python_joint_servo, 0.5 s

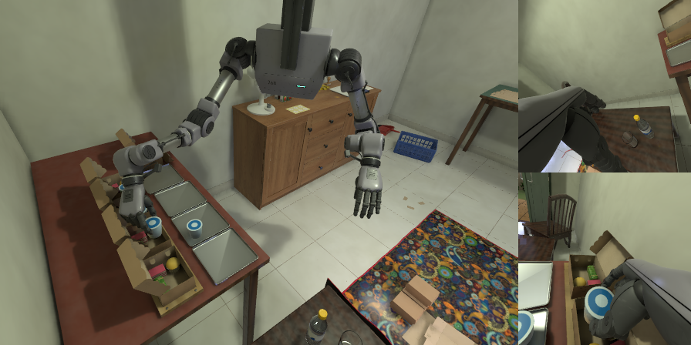R joints 44 14 56 39 -69 -20, 689 -311 926, -4 29 -96, 97 25 4, 32, tips 15 12 124, 23 76 125, 5 44 67, -12 41 60, -27 39 54. L joints -16 28 133 13 -67 20, 419 340 956, 18 0 -98, -98 0 -18, 96, tips 15 12 123, 26 -105 124, 5 -106 125, -16 -106 122, -40 -102 103. Torso joints 503. Base. Camera 1175 147 1583, -79 -18 -59, -25 97 5
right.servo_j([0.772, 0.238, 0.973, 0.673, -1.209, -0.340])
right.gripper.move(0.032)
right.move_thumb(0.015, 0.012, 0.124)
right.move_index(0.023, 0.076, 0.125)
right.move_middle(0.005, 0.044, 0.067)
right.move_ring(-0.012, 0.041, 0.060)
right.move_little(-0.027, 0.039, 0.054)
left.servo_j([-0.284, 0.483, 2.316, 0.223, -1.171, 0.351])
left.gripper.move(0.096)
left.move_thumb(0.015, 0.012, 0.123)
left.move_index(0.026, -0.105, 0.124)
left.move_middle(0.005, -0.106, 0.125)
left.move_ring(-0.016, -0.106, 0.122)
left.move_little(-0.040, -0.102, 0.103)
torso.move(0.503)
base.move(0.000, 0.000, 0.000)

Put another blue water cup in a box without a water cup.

right.servo_j([0.785, 0.231, 0.886, 0.684, -1.151, -0.389])
right.gripper.move(0.017)
right.move_thumb(0.016, 0.018, 0.124)
right.move_index(0.023, 0.071, 0.125)
right.move_ring(-0.011, 0.041, 0.060)
